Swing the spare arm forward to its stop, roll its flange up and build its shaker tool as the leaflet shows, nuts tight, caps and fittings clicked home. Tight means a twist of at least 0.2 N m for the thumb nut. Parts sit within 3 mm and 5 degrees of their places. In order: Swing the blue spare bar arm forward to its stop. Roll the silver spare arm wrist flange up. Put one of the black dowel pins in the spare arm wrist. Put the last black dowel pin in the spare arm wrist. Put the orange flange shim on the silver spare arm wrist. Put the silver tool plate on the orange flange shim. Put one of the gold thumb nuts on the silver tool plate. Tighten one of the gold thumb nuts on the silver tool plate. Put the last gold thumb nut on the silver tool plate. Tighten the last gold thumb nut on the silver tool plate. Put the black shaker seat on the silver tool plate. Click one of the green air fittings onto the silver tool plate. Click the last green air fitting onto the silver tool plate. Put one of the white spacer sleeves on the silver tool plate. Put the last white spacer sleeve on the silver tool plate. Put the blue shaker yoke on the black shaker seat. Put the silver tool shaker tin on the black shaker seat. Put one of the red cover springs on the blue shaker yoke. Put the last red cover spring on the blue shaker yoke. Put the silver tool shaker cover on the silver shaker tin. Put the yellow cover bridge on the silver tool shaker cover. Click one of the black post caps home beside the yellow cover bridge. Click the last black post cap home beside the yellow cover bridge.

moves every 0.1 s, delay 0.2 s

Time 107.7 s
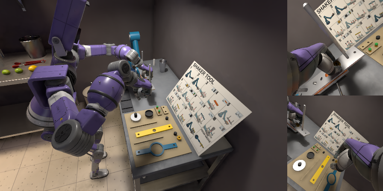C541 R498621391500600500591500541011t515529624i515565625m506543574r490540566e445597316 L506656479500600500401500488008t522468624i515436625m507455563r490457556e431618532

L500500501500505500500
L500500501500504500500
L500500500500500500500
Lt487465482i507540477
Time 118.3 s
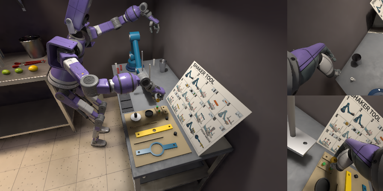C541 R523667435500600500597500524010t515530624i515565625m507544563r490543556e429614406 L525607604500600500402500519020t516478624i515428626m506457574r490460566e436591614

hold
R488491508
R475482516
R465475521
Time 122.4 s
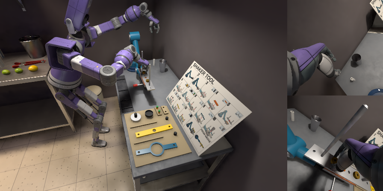C541 R499655507500600500597500524015t514526624i515568625m507544563r490543556e448614430 L525607604500600500402500519020t516478624i515428626m506457574r490460566e436592614

Rm500500506r500499506
Rm500500504r500499505
Rm500501503r500499504
hold
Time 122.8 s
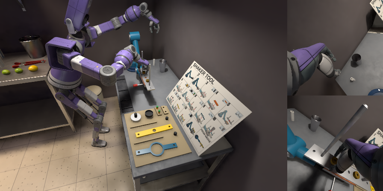C541 R499655507500600500597500524024t515520624i515574625m507543572r490541563e448614430 L525607604500600500402500519020t516478624i515428626m506457574r490460566e436592614

hold
R501500500503500501500
R503500499509500502500
R504500497513500503500
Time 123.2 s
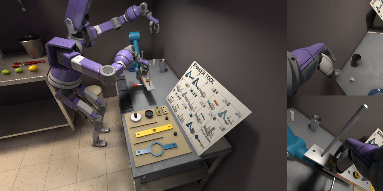C541 R499654507499600501597500524024t515520624i515574625m507544574r490540566e447615430 L525607604500600500402500519020t516478624i515428626m506457574r490460566e436592614

R504500497514500503500
R505500498511499503500
R507500500
R507500505502500500500
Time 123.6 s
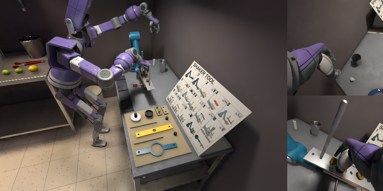C541 R501654506495598519597500525024t515520624i515574625m507544574r490540566e444618425 L525607603500600500402500519020t516478624i515428626m506457574r490460566e436592614

R504500511
R504500513t501505500e506497510
R508500512
R511500507t502509499
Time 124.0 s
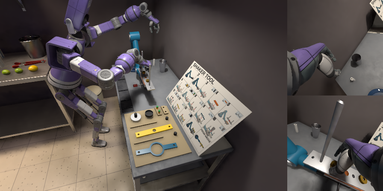C541 R503654510495598521597500525030t514514625i515574625m507544574r490540566e445618428 L525607603500600500402500519020t516478624i515428626m506457574r490460566e436591614

R513501501t500510499
R513500496t498511499
R512500490t496510499
R509501485t494507499
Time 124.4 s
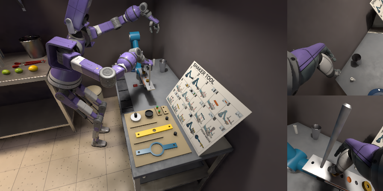C541 R507654512495598521597500525024t520519625i515574625m507544574r490540566e447617431 L525607604500600500402500519020t516478624i515428626m506457574r490460566e435591614

R504502483t492502499
R497502485t492497500
R492501488t493494500
R490500494t497493501
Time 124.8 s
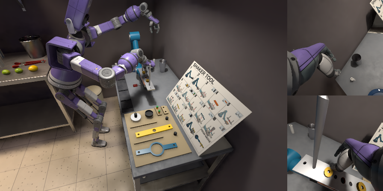C541 R509655506495598521597500524016t514528623i515574625m507544574r490540566e445617427 L525607604500600500402500519020t516478624i515428626m506457574r490460566e436591614

R488500498t499492501
R489500503t502494501
R490501508t503495501
R493501513t506497501
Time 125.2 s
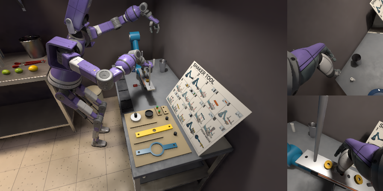C541 R505654504495598520597499525023t509521624i515574625m507544574r490540566e443618424 L525607603500600500402500519020t516478624i515428626m506457574r490460566e436591614

R497500515t506499500
R502500515t508502500
R508500512t507505500
R511500508t505508500
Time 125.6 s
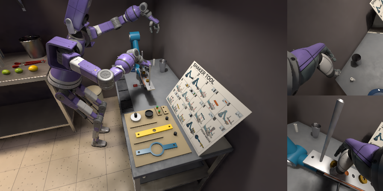C541 R503655510495598520597500525031t513513624i515574625m507544574r490540566e445618428 L525607604500600500402500519020t516478624i515428626m506457574r490460566e436591614

R513500502t502509499
R512500496t499507499e502495501
R512500490t497507499
R509500486t494506500
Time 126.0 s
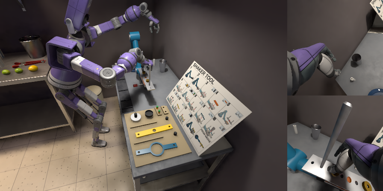C541 R507655512495598521597500525025t522518624i515574625m507544574r490540566e447618431 L525607604500600500402500519020t516478624i515428626m506457574r490460566e435591614

R504501483t492503500
R498502484t490498500
R492502487t491494501
R488502492t493491501
